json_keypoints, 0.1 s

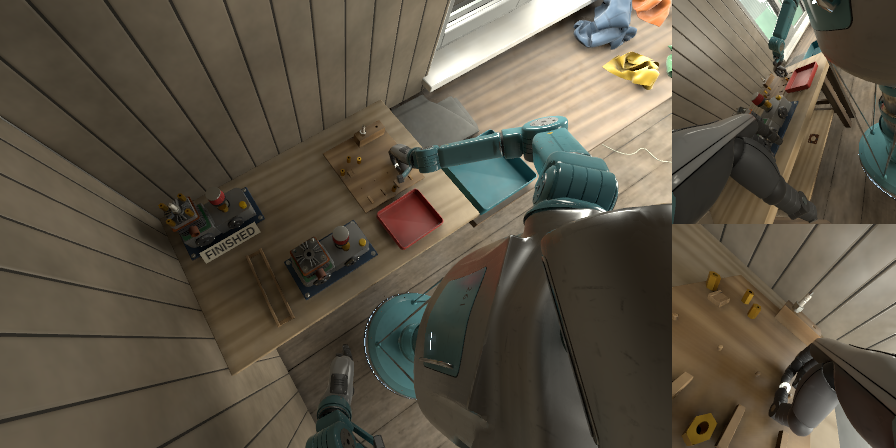R 361 -491 4, 1 -1 -100, 75 -66 1, 2, tips 17 33 106, 18 57 108, 6 43 74. L 280 183 173, 0 0 -100, -34 94 0, 64, tips 15 7 124, 15 -100 125, 7 -44 75. Base. Camera 303 118 993, 16 -31 -94, -92 -39 -3
{"right": {"points": [359.7, -489.9, 124.5, 352.8, -483.8, 4.3, 369.0, -498.2, 4.6], "thumb": [16.9, 33.5, 105.9], "index": [18.4, 57.1, 108.1], "middle": [6.3, 43.3, 74.0]}, "left": {"points": [280.3, 182.7, 293.2, 265.7, 222.2, 173.2, 294.7, 143.1, 173.2], "thumb": [15.4, 7.3, 124.2], "index": [14.8, -100.3, 124.9], "middle": [6.6, -43.6, 74.5]}, "base": [0.0, 0.0, 0.000]}

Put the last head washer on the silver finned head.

{"right": {"points": [360.9, -491.6, 125.5, 349.1, -481.2, 5.2, 375.3, -504.5, 5.7], "thumb": [16.9, 25.5, 107.9], "index": [17.6, 67.2, 108.1], "middle": [6.1, 43.4, 73.7]}, "left": {"points": [280.3, 182.7, 293.2, 265.7, 222.4, 173.2, 294.7, 142.9, 173.2], "thumb": [15.4, 7.1, 124.3], "index": [14.8, -101.0, 124.7], "middle": [6.6, -43.6, 74.7]}, "base": [0.0, 0.1, 0.000]}
